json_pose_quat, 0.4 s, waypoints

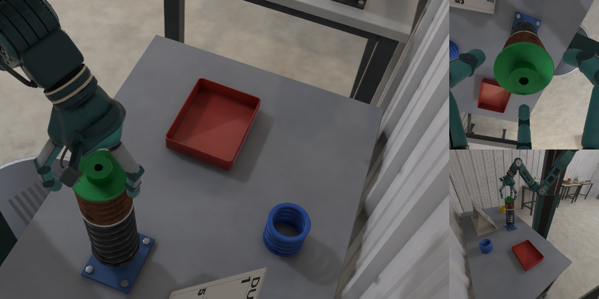R 47 -424 332, 0 0 -100, -25 97 0, 108, tips 0 -62 152, 54 31 152, -54 31 153. Base. Camera -132 -818 986, 43 38 -82, 73 -67 7
{"arm": {"position": [0.047, -0.424, 0.332], "rotation": [0.001, -0.128, 0.992, 0.000], "gripper": 0.108, "thumb": [0.000, -0.062, 0.152], "index": [0.054, 0.031, 0.152], "middle": [-0.054, 0.031, 0.153]}, "base": [0.000, 0.000, 0.000]}

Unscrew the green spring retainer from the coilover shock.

{"arm": {"position": [0.047, -0.424, 0.313], "rotation": [0.000, -0.124, 0.992, -0.001], "middle": [-0.054, 0.032, 0.153]}, "base": [-0.001, 0.000, -0.001]}
